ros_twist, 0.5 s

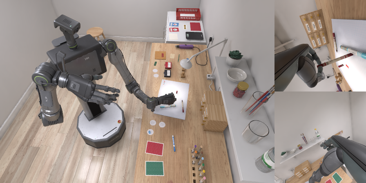R 706 -63 1537, 2 83 -56, 100 3 9, 114, tips 18 -13 147, 25 124 148, 5 125 149, -15 125 145, -33 123 122. L 599 515 890, -48 81 -33, -86 -51 -2, 0, tips 20 -42 128, 22 -66 130, 8 -54 75, -12 -51 67, -27 -49 61. Camera 1207 -250 2102, -53 36 -77, 61 79 -5

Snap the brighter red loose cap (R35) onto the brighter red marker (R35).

right_twist: {linear: {x: 0.001, y: 0.000, z: 0.000}, angular: {x: 0.00, y: 0.00, z: 0.00}}
right_gripper: {position: 0.114}
right_thumb: {thumb_x: 0.000, thumb_y: 0.000, thumb_z: 0.000}
right_index: {index_x: 0.000, index_y: 0.000, index_z: 0.000}
right_middle: {middle_x: 0.000, middle_y: 0.000, middle_z: 0.000}
right_ring: {ring_x: 0.000, ring_y: 0.000, ring_z: 0.000}
right_little: {little_x: 0.000, little_y: 0.000, little_z: 0.000}
left_twist: {linear: {x: 0.001, y: 0.000, z: 0.016}, angular: {x: 0.00, y: 0.00, z: 0.00}}
left_gripper: {position: 0.000}
left_thumb: {thumb_x: 0.000, thumb_y: 0.003, thumb_z: 0.002}
left_index: {index_x: 0.001, index_y: -0.004, index_z: 0.004}
left_middle: {middle_x: 0.000, middle_y: 0.000, middle_z: -0.002}
left_ring: {ring_x: 0.000, ring_y: -0.002, ring_z: 0.001}
left_little: {little_x: 0.000, little_y: 0.000, little_z: 0.000}
